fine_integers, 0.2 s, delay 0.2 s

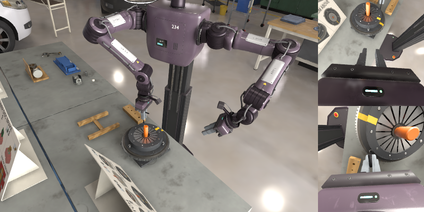R 307 -32 140, 0 -1 -100, 100 2 0, 6. L 359 327 252, 0 -67 -74, -100 0 0, 24. Base. Camera 1138 446 951, -72 -34 -61, -46 89 5
30705,-3215,13986,21922,22406,-83,561,35927,32719,25211,17864,-17928,6918,2383,0,0,0

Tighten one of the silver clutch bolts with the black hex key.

30688,-3213,13930,10052,29689,-42,31,35929,32645,25183,17866,-17931,6910,2383,-4,24,0
